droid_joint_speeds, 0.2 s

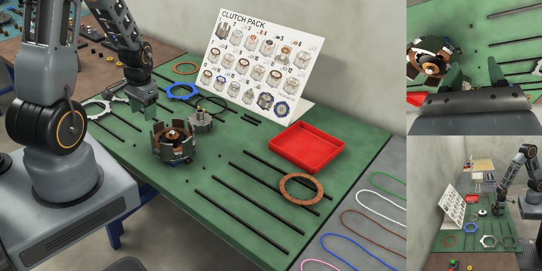R joints -28 20 131 -1 29 21, 358 155 108, 0 -1 -100, -13 99 -1, 52. Torso joints 577. Base. Camera -63 -631 703, 50 60 -62, 76 -64 -1

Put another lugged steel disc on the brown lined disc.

[-0.65, 0.29, -0.30, 0.00, 0.01, 0.65, 0.44, 0.000, 0.000, 0.000, 0.00]
